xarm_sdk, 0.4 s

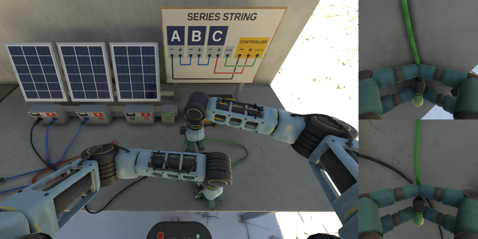R 434 -53 931, 0 0 -100, -97 -23 0, 0, tips 19 -5 107, 19 5 107, -19 12 107, -19 -12 107. L 264 -95 879, 0 0 -100, -85 -52 0, 0, tips 19 5 106, 19 -6 107, -19 -12 107, -19 12 108. Base. Head 0 51. Camera 130 -1 1460, 63 0 -78, 0 -100 0
right.set_servo_cartesian([433.5, -53.4, 931.2, -179.7, 0.0, -76.8])
right.set_gripper_position(0)
right.move_thumb(18.6, -5.0, 106.7)
right.move_index(18.6, 5.1, 106.6)
right.move_middle(-18.6, 12.2, 107.4)
right.move_ring(-18.6, -11.9, 107.1)
left.set_servo_cartesian([263.8, -95.4, 879.0, -179.8, 0.0, -58.7])
left.set_gripper_position(0)
left.move_thumb(18.5, 5.0, 106.4)
left.move_index(18.6, -5.5, 106.6)
left.move_middle(-18.6, -11.7, 107.1)
left.move_ring(-18.6, 12.5, 107.5)
base.move(0.0, 0.0, 0.0)
head.move(0.1, 50.7)

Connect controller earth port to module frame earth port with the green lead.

right.set_servo_cartesian([433.6, -53.5, 931.2, -179.7, -0.1, -76.8])
right.move_thumb(18.7, 10.5, 91.8)
right.move_index(18.6, -15.9, 81.6)
right.move_middle(-18.6, -12.0, 80.0)
right.move_ring(-18.6, 11.1, 82.0)
left.set_servo_cartesian([263.8, -95.4, 915.3, -179.9, 0.0, -58.7])
left.move_thumb(18.6, -9.7, 90.8)
left.move_index(18.6, 16.1, 80.8)
left.move_middle(-18.6, 11.1, 81.0)
left.move_ring(-18.6, -11.6, 80.5)
